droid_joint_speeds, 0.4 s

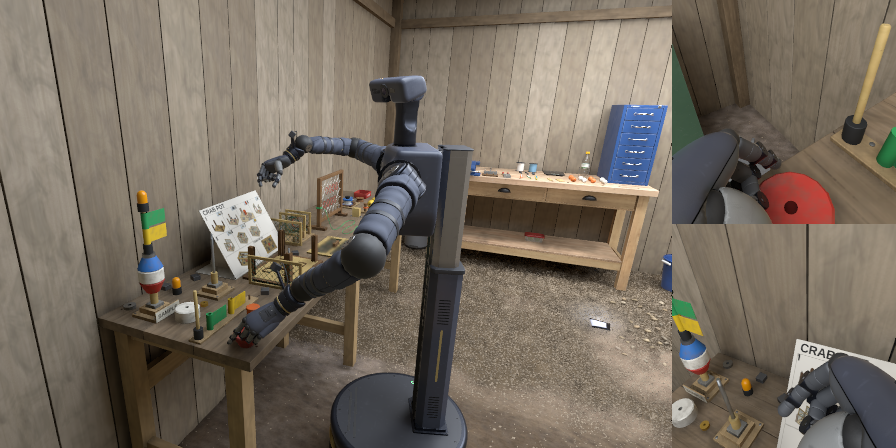R joints 99 65 -90 119 -103 47 -100, 539 -154 1134, 6 64 -77, 100 -9 0, 22, tips 15 21 125, 15 73 126, 6 44 74, -10 40 66, -22 39 60. L joints 48 70 -96 114 -7 -55 157, 486 334 799, 47 -36 -81, -61 -79 0, 64, tips 15 7 125, 15 -101 125, 6 -44 74, -10 -40 66, -22 -39 60. Torso joints 717. Base. Camera 168 1302 1428, 7 -95 -29, -100 -8 2

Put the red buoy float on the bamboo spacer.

[0.00, 0.00, 0.00, 0.00, 0.00, 0.00, 0.00, 0.77, 0.000, 0.000, 0.000, 0.000, 0.000, 0.000, 0.000, 0.000, 0.000, 0.000, 0.000, 0.000, 0.000, 0.000, 0.000, 0.00, 0.00, 0.00, 0.00, 0.00, 0.00, 0.00, 0.41, -0.002, -0.012, 0.001, 0.000, 0.019, 0.000, 0.000, 0.000, 0.000, 0.000, 0.000, 0.000, 0.000, 0.000, 0.000, 0.000, 0.000, 0.000, 0.000]
